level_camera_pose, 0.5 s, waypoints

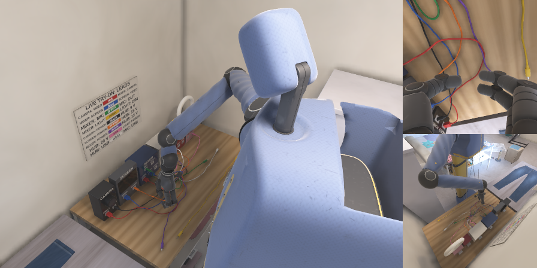R -139 1163 952, -13 99 -6, 54 2 -84, 31, tips 0 -28 159, 15 26 160, -15 26 160. Base. Camera 1234, 3 61 79, 100 -4 0
R465791488487599494554502416031t500500500i500500500m500500500 B500500500

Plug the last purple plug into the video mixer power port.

R468791459496600495592501461031t500499500m500501500
